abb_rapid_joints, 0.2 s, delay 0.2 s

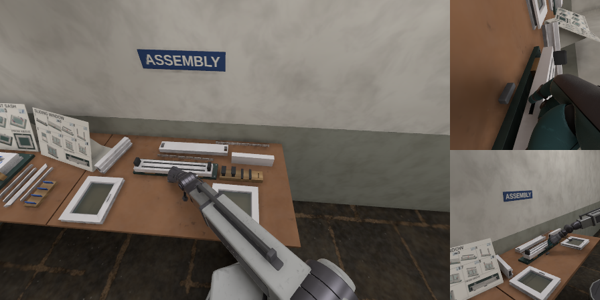R joints -44 71 76 -2 -19 -49, 552 469 52, 62 -7 -78, 13 99 2, 64, tips 15 -10 122, 16 103 119, 7 36 87, -9 31 79, -18 32 71. Torso joints 695. Base. Head 5 48. Camera 32 179 873, 67 6 -74, 9 -100 0
MoveAbsJ [-44.5,71.3,75.9,-2.1,-19.2,-49.3], vmax, fine, tool0;
g_MoveTo 63.9;
Set_thumb [15.2,-9.5,121.9];
Set_index [15.5,103.0,118.5];
Set_middle [6.5,35.8,86.9];
Set_ring [-8.5,31.3,78.5];
Set_little [-18.5,31.9,70.8];
Set_torso [694.6];
Set_base [0.0,0.0,0.0];
Set_head [4.9,48.0];

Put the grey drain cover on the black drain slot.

MoveAbsJ [-43.5,71.7,85.2,0.1,-19.6,-52.0], vmax, fine, tool0;
Set_thumb [15.0,-9.4,121.9];
Set_index [15.6,103.2,118.5];
Set_middle [6.5,35.9,87.0];
Set_ring [-8.5,31.2,78.2];
Set_little [-18.1,32.1,71.1];
